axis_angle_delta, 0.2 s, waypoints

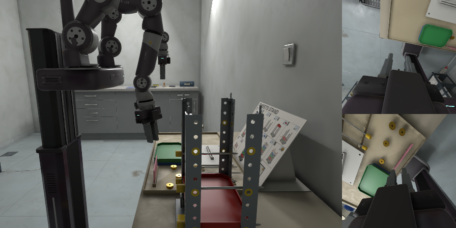R 307 -174 168, 15 -2 -99, -71 -70 -9, 18. L 330 331 387, 0 0 -100, 1 -100 0, 34. Base. Camera 386 -1042 444, -1 98 -20, 100 0 -1

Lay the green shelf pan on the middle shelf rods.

right position: -0.3 6.7 -2.0; rotation: 0.23 0.25 -0.94 14.9
left position: 0.0 0.1 0.0
base: 0.0 0.0 0.0
